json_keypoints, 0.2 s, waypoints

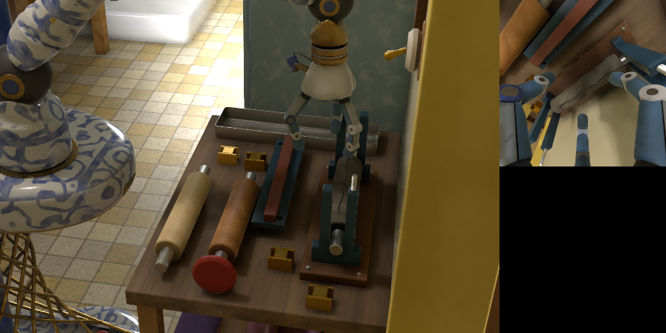R 601 51 159, 4 -4 -100, 93 37 2, 85, tips 0 -51 147, 43 25 147, -44 25 147. Base. Camera 726 -1081 840, -19 82 -55, 97 22 0
{"arm": {"points": [597.1, 55.7, 278.6, 552.5, 32.1, 157.7, 650.4, 70.7, 159.8], "thumb": [0.0, -51.1, 146.9], "index": [43.4, 25.0, 146.7], "middle": [-43.9, 25.1, 146.5]}, "base": [0.0, 0.0, 0.000]}

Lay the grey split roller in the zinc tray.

{"arm": {"points": [639.8, 30.3, 259.7, 588.9, 25.3, 139.0, 694.2, 33.3, 140.4], "thumb": [0.0, -51.3, 146.9], "index": [43.7, 25.1, 146.7], "middle": [-44.3, 25.2, 146.5]}, "base": [-0.2, 0.4, 0.000]}
